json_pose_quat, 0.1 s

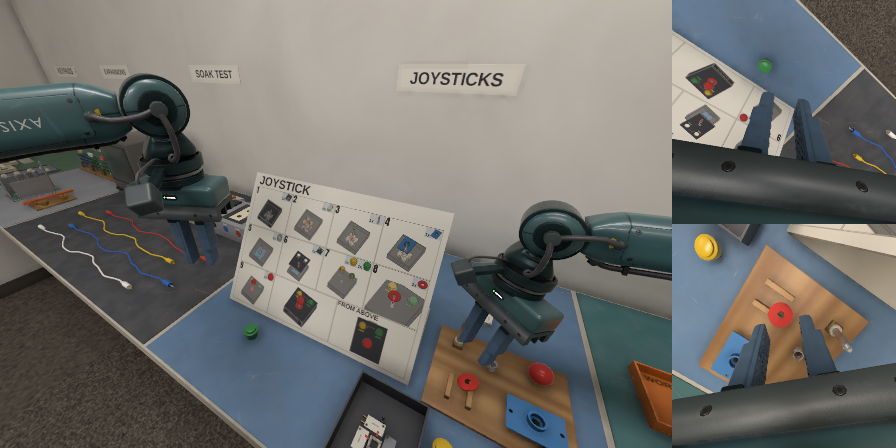R 377 -220 99, -7 19 -98, 96 29 -1, 30. L 442 203 226, 0 1 -100, 9 100 1, 21. Base. Camera 119 0 472, 86 0 -51, 0 -100 0
{"right": {"position": [0.377, -0.220, 0.099], "rotation": [0.088, -0.593, -0.799, -0.056], "gripper": 0.030}, "left": {"position": [0.442, 0.203, 0.226], "rotation": [0.000, 0.044, 0.999, 0.004], "gripper": 0.021}, "base": [0.000, 0.000, 0.000]}

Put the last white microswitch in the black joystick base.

{"right": {"position": [0.422, -0.262, 0.108], "rotation": [0.117, -0.481, -0.867, -0.060]}}
